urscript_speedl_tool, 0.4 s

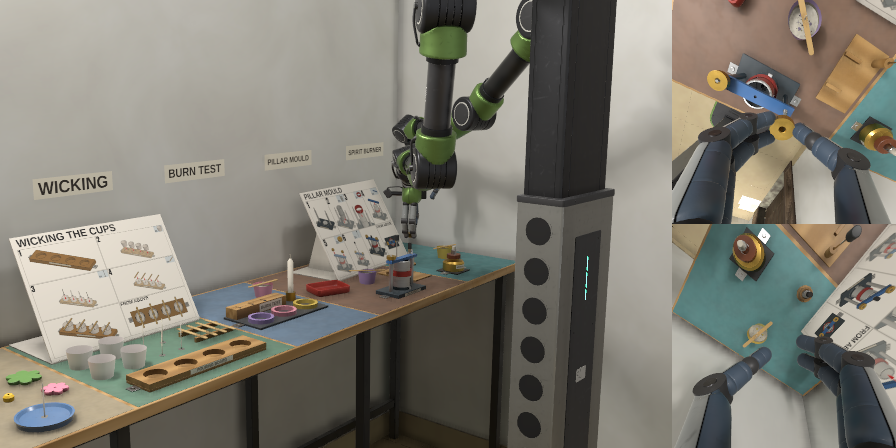R 306 396 2620, 0 100 0, -100 0 -8, 27, tips 0 -23 146, 12 22 146, -12 22 147. L 224 453 2264, 0 100 -1, 31 1 95, 17, tips 0 17 145, 12 -17 146, -12 -16 146. Base. Camera 1426, 0 19 98, 100 0 0

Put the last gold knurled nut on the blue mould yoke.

speedl(in_tool([0.000, 0.000, 0.000, 0.00, 0.00, 0.00]), a=5) # right
rq_move(200) # right
set_thumb([0.000, 0.000, 0.000]) # right
set_index([0.000, 0.000, 0.000]) # right
set_middle([0.000, 0.000, 0.000]) # right
speedl(in_tool([-0.010, 0.001, 0.041, 0.01, 0.00, -0.13]), a=5) # left
rq_move(250) # left
set_thumb([0.000, 0.000, 0.000]) # left
set_index([0.000, 0.000, 0.000]) # left
set_middle([0.000, 0.000, 0.000]) # left
set_base([0.000, 0.000, 0.000])
